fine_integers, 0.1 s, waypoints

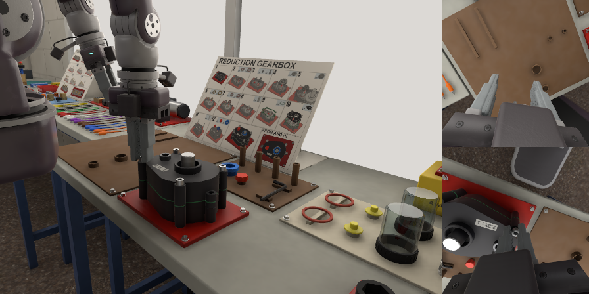R 286 -111 979, 0 0 -100, -52 85 0, 12. L 374 192 1047, 25 -17 -95, -59 -80 -1, 57. Base. Camera 13 -607 1168, 66 69 -30, 73 -69 3
28600,-11146,97859,8471,-30199,8,1178,37413,19202,104711,28686,-9452,4440,5668,0,0,0

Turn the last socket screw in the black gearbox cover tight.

28578,-11118,98027,10166,-29725,24,0,37446,19201,104731,28646,-9391,4372,5768,8,-3,-2
